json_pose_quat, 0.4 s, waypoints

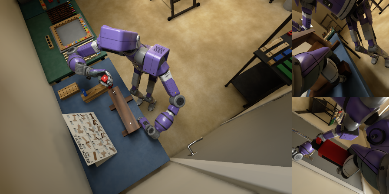R 358 17 1266, 50 87 -3, -86 50 5, 1, tips 14 38 122, 21 58 123, 4 50 123, -12 51 121. L 398 250 823, 9 -27 -96, 51 84 -19, 38, tips 14 -20 124, 18 -73 125, 3 -74 125, -13 -75 121. Base. Camera 578 470 2111, -29 -23 -93, -49 87 -6
{"right": {"position": [0.358, 0.017, 1.266], "rotation": [0.595, -0.344, 0.629, 0.362], "gripper": 0.001, "thumb": [0.014, 0.038, 0.122], "index": [0.021, 0.058, 0.123], "middle": [0.004, 0.050, 0.123], "ring": [-0.012, 0.051, 0.121]}, "left": {"position": [0.398, 0.250, 0.823], "rotation": [0.079, 0.257, 0.955, -0.123], "gripper": 0.038, "thumb": [0.014, -0.020, 0.124], "index": [0.018, -0.073, 0.125], "middle": [0.003, -0.074, 0.125], "ring": [-0.013, -0.075, 0.121]}, "base": [0.000, 0.000, 0.000]}

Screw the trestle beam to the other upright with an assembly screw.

{"right": {"position": [0.358, 0.017, 1.258], "rotation": [0.594, -0.345, 0.631, 0.361], "gripper": 0.000, "thumb": [0.015, 0.044, 0.120], "index": [0.020, 0.052, 0.121], "middle": [0.004, 0.048, 0.123]}, "left": {"rotation": [0.077, 0.251, 0.957, -0.126], "gripper": 0.023, "thumb": [0.023, -0.071, 0.099], "index": [0.020, -0.041, 0.114], "middle": [0.004, -0.054, 0.118], "ring": [-0.012, -0.067, 0.120]}}
